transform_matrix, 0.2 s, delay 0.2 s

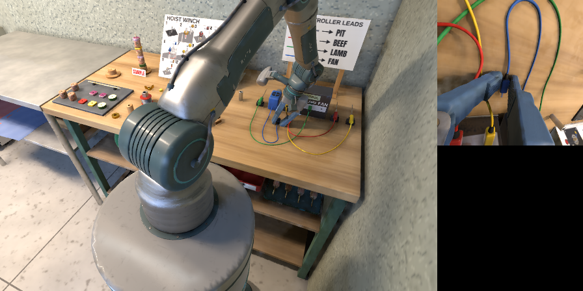R 587 -195 12, 5 29 -95, 17 94 30, 17. Base. Camera -261 -170 643, 71 18 -68, 23 -97 -2
matrix: -0.985 0.165 0.051 0.587 0.173 0.940 0.295 -0.195 0.000 0.299 -0.954 0.012; gripper: 0.017
base: 0.000 0.000 0.000

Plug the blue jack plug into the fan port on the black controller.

matrix: -0.985 0.165 0.055 0.586 0.174 0.941 0.291 -0.196 -0.003 0.296 -0.955 0.011
